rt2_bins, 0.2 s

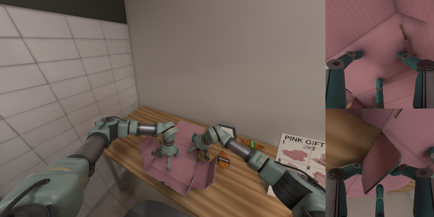R 629 25 838, 31 35 -88, -2 93 36, 47, tips 0 -32 133, 27 16 133, -27 15 132. L 490 155 817, 0 -1 -100, 13 99 -1, 91, tips 0 54 147, 47 -25 147, -45 -27 147. Base. Camera 108 33 1427, 79 32 -52, 38 -93 0

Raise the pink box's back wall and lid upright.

0 122 128 137 128 131 129 172 128 128 128 128 128 128 128 128 128 128 128 128 128 128 128 88 128 128 128 128 128 128 128 128 128 128 128 128
